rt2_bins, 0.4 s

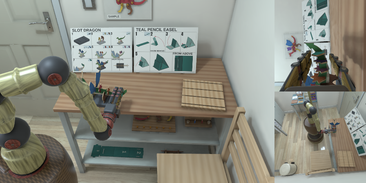R 579 -87 820, 92 39 1, 1 0 -100, 56. Base. Camera -147 -789 1691, 60 47 -65, 59 -81 -4

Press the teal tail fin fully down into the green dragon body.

0 92 113 131 127 133 128 147 128 128 128
